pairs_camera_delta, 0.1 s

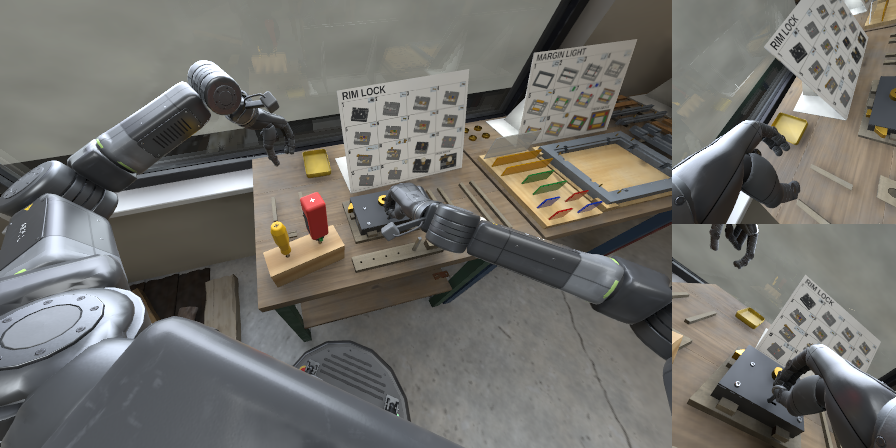R 147 -36 604, -9 27 96, -21 -95 25, 0, tips 15 41 124, 23 52 125, 6 52 125, -10 43 56, -22 42 51. L -145 -187 613, 11 67 73, -40 70 -59, 46, tips 15 -17 124, 23 -77 125, 6 -77 126, -10 -40 66, -22 -39 59. Base. Head 21 51. Camera 559, -2 -58 -81

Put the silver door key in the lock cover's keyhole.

R: position x=+0 y=+0 z=+0 thumb thumb_x=+0 thumb_y=-1 thumb_z=+0 index index_x=+0 index_y=+1 index_z=+0 middle middle_x=+0 middle_y=+1 middle_z=+0 ring ring_x=+0 ring_y=+0 ring_z=+0 little little_x=+1 little_y=-1 little_z=+1 | L: rotation rx=-0.1 ry=+0.1 rz=-0.1 grip=+1 thumb thumb_x=+0 thumb_y=+0 thumb_z=+0 index index_x=+0 index_y=+0 index_z=+0 middle middle_x=+0 middle_y=+0 middle_z=+0 ring ring_x=+0 ring_y=+0 ring_z=+0 little little_x=+1 little_y=+0 little_z=-1 | base forward=+0 left=+0 turn_left=+0.0
